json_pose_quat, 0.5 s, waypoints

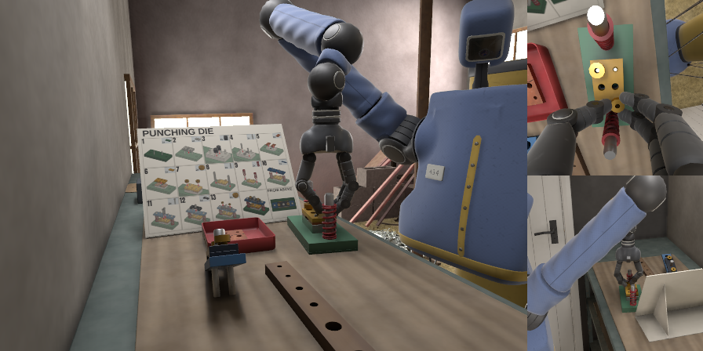R 557 -2 91, 0 0 -100, -90 43 0, 9, tips 0 -16 176, 15 16 177, -15 15 177. Camera 1019 638 281, -43 -89 -15, -90 44 -3
{"arm": {"position": [0.557, -0.002, 0.091], "rotation": [0.001, -0.534, 0.845, 0.001], "gripper": 0.009, "thumb": [0.000, -0.016, 0.176], "index": [0.015, 0.016, 0.177], "middle": [-0.015, 0.015, 0.177]}}

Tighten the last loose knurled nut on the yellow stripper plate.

{"arm": {"position": [0.555, -0.004, 0.092], "rotation": [0.001, -0.203, 0.979, 0.002], "gripper": 0.000}}
